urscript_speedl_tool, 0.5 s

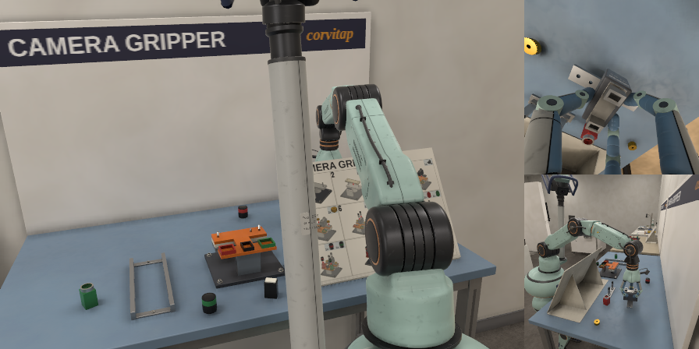R 199 496 1360, 0 100 0, 92 0 38, 40, tips 0 -35 147, 20 15 144, -20 15 144. Base. Camera 574, -1 30 95, 100 4 0

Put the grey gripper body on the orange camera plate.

speedl(in_tool([-0.020, -0.043, -0.036, 0.00, -0.01, -0.35]), a=5)
rq_move(209)
set_thumb([0.000, 0.000, 0.000])
set_index([-0.008, 0.005, -0.002])
set_middle([0.008, 0.005, -0.002])
set_base([0.000, 0.000, 0.000])
